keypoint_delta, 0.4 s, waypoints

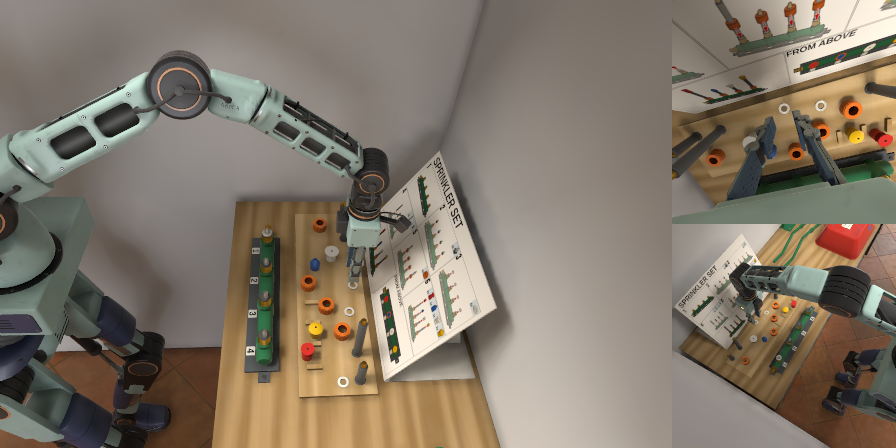R 103 835 668, -1 100 0, 5 0 -100, 33. Base. Camera 912, 6 72 69, 100 -8 0

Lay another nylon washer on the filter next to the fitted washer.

R504549499502499499504499499 B500500500
